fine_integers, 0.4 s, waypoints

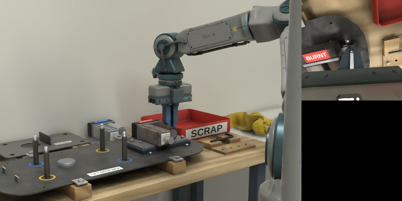R 614 -83 865, -1 0 -100, -2 -100 0, 8. Camera -496 608 1192, 85 -48 -19, -49 -87 0
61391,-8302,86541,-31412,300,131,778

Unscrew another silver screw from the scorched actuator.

61532,-8257,86338,-27779,-14548,75,0
